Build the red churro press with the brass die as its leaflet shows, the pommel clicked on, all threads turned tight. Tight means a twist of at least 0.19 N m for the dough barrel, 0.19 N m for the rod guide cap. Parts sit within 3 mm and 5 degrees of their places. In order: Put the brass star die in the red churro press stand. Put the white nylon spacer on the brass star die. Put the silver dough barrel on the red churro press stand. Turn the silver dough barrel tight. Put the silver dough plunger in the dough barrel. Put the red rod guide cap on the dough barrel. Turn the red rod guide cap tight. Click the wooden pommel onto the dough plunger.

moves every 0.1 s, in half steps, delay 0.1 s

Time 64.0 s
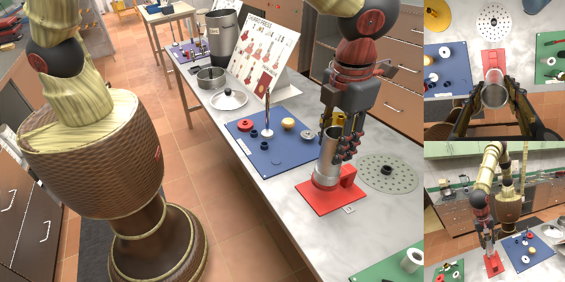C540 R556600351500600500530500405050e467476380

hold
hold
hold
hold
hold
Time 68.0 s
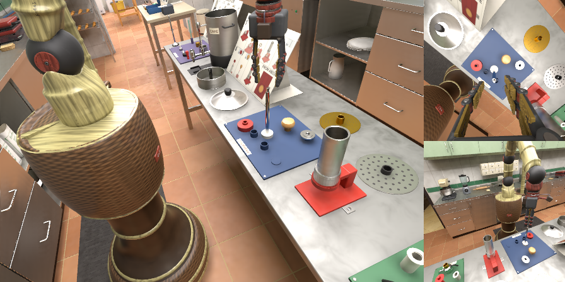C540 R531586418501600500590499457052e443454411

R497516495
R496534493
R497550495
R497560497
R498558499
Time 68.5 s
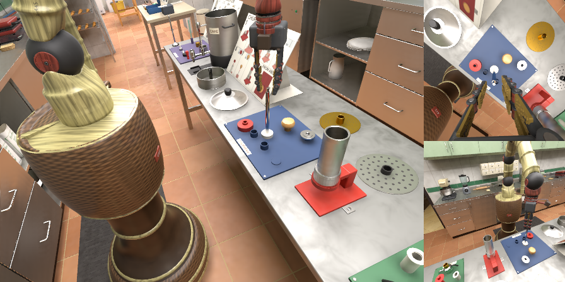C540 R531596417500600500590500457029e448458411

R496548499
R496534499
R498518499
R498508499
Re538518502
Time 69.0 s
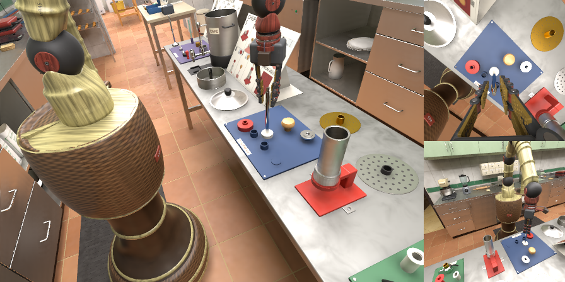C540 R531604417500600500590500457028e452461411

hold
hold
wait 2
R495498497500500500472
hold
R498498499
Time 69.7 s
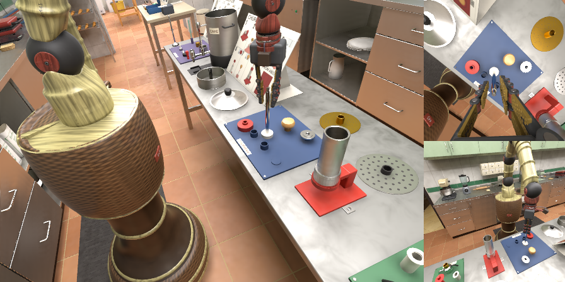C540 R531604417500600500590500457028e452461411

hold
hold
hold
hold
hold
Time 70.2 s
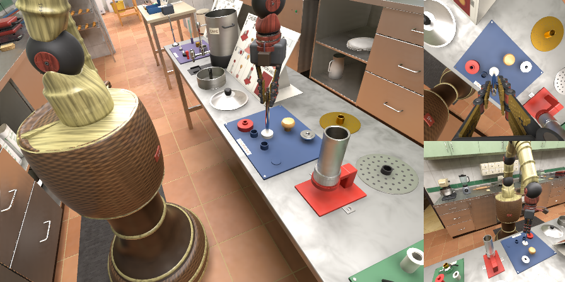C540 R531604417500600500590500457011e452461412

hold
hold
hold
hold
hold
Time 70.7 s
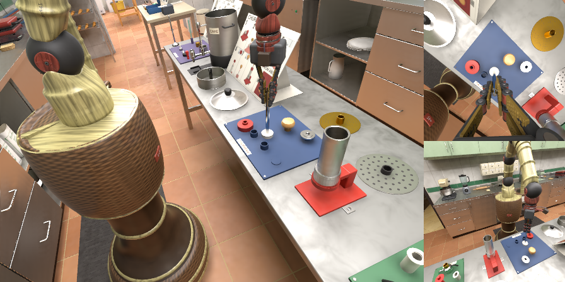C540 R531604417500600500590500457010e452461412

hold
R498488499
R498472499
R497446497500498500500
R498424494500496500500
R505408478500486500500
R513402461500474500500
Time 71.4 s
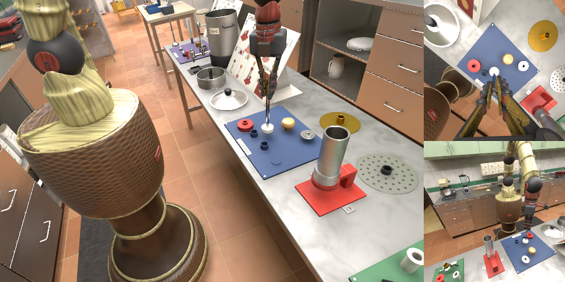C540 R531593417501600500591499459010e445455410

R521408445501466502500
R524412436501464502500
R527420429500462500500
R527422424500462500500
R526426421500462500500
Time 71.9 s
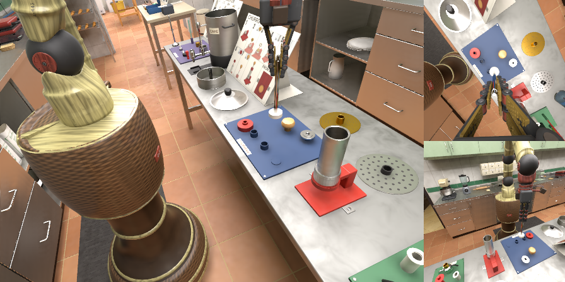C540 R537571402500600501599500489010e441450404

R528430418498462501500
R529434416498460499500
R531436415499462498500
R531440413500462500500
R531440413500462500500
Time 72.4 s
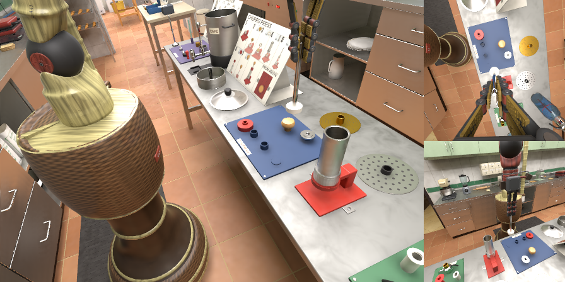C540 R544554382500600501598500522010e443450396

R530446411498462499500
R532450409498462499500
R532458409498464499500
R531468413500468500500
R523488432500478500500
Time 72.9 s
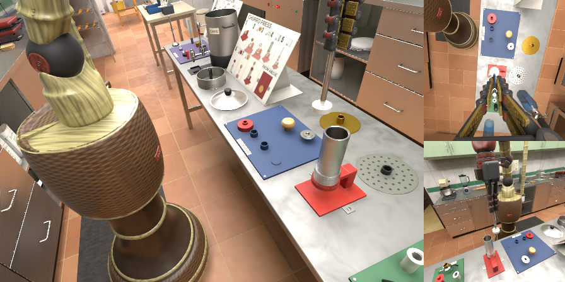C540 R553542359500600500585500553010e451455387

R514506453499486498500
R504512476
R498506494
hold
hold
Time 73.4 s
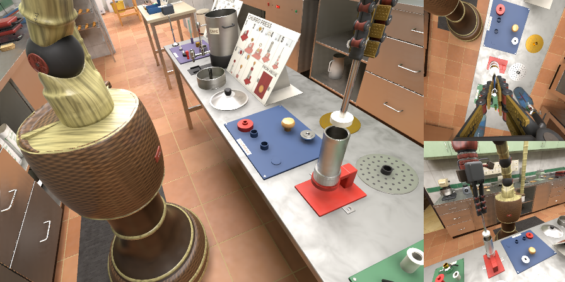C540 R556543350500600500580499560010e453458384

hold
hold
hold
R496510501
R496522499
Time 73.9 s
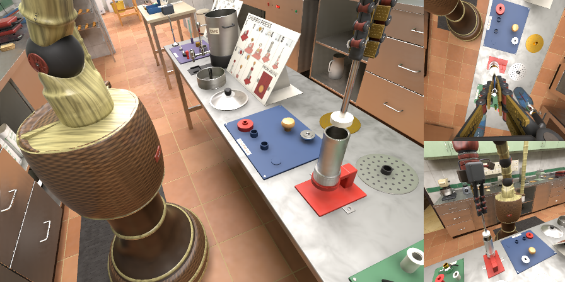C540 R556543350500600500580500560010e453458384

R496532499
R496532501
R496532501
R494530502
R496542501
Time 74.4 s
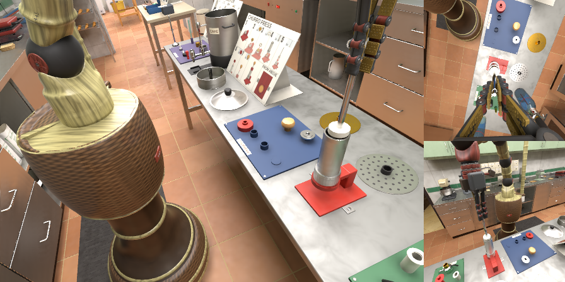C540 R556551350500600500580500560010e455460383

R496560501
R497578503
R497588503
R496586501
R496576501
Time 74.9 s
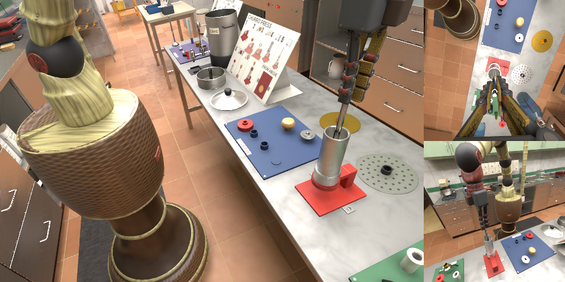C540 R556572350500600500580500560010e459465382

R496552501
R494534502
R496516501
R496508501
hold
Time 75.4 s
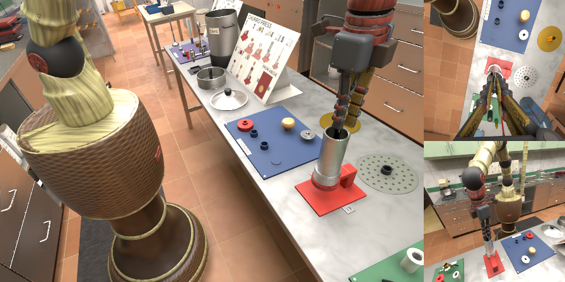C540 R556580350501600500580499560010e461467381

hold
R498502501501500502520
hold
hold
hold
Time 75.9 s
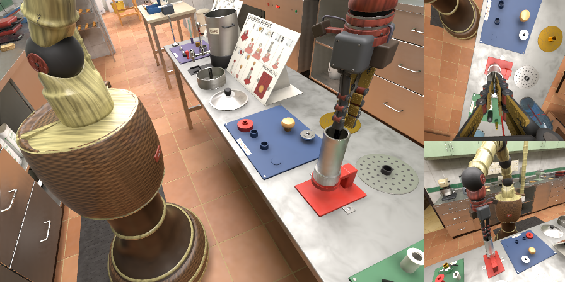C540 R556580350500600500580500560010e462468381

hold
hold
hold
hold
hold
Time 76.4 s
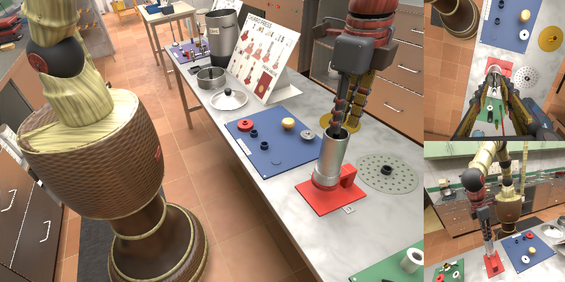C540 R556581350500600500580500560030e462468381

hold
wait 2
R497498503
R497498505
hold
R497498503
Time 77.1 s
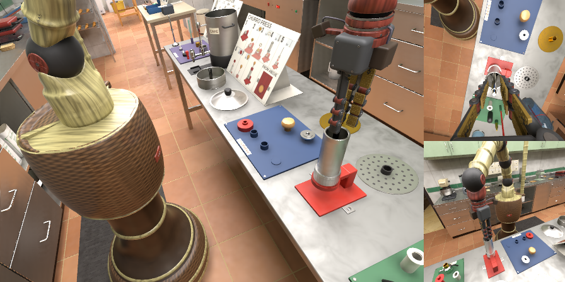C540 R556581350500600500580500560030e462468381

hold
hold
R498486501
R498472501
R498448501
R494432502500500500540
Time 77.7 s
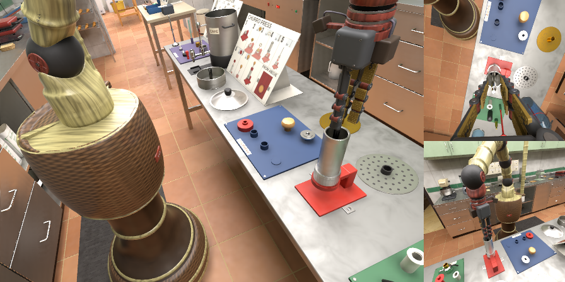C540 R556576350500600500580500560030e460466382

R495428503499500498540
R492442508500498500540
R486470524500496500540
R476498544500494500540
R464524566500488500540
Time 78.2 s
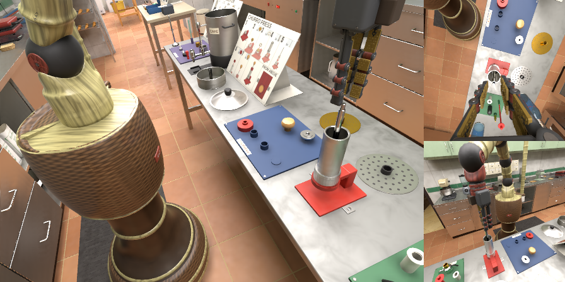C540 R553566356501600500578499562042e455461385

R457538578500482500540
R452550585500480500535
R452554585500478500500
R452558583501478502500
R454560583501478502500
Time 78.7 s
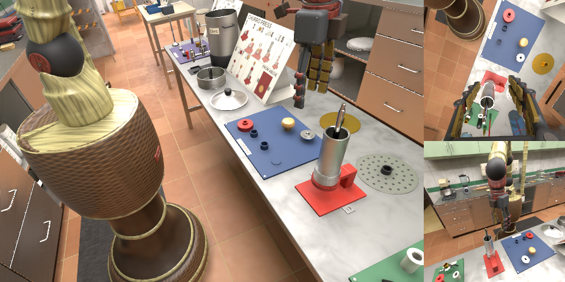C540 R543578375500600499567500574080e449457394

R453562581502478499500
R455562580502478499500
R453564579502478499500
R455564578500478500500
R455564578500478500500
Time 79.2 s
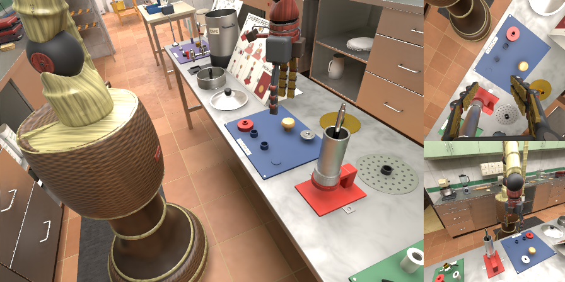C540 R532595396500600499551500586081e448457402

R455564578502478499500
R455564578502478499500
R454566576502478499500
R454566576502476499500
R456566576502478499500
